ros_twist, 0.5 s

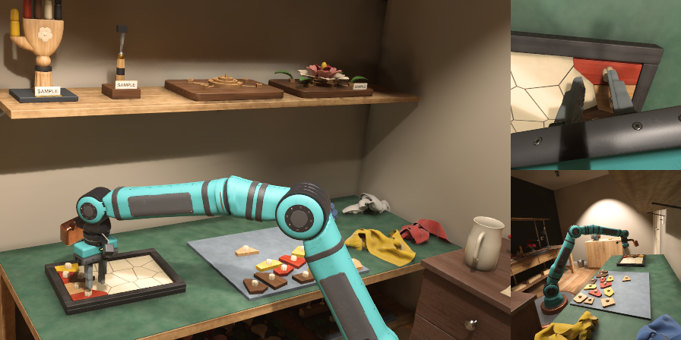R 714 554 69, 0 0 -100, -24 97 0, 30. Camera -677 1107 896, 76 -58 -30, -58 -81 10

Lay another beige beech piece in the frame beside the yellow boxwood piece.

twist: {linear: {x: -0.026, y: -0.227, z: 0.013}, angular: {x: 0.00, y: 0.00, z: 0.05}}
gripper: {position: 0.030}
